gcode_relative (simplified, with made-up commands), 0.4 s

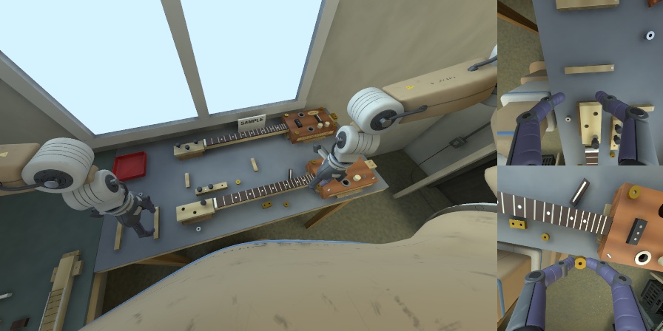R 266 -315 124, 0 1 -100, 18 -98 -1, 13, tips 0 -15 145, 0 15 146. L 296 250 102, 0 0 -100, 100 0 0, 47, tips 0 32 146, 0 -32 146. Base. Head -14 57. Camera 83 -18 647, 52 -13 -84, -25 -97 0

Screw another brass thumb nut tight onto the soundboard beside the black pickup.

T1 G91 G1 X-1.4 Y-56.7 Z-8.9 A-0.4 B-0.1 C4.8 S0.0
T2 G91 G1 X-0.2 Y-0.5 Z0.2 A0.0 B0.0 C0.0 S47.5
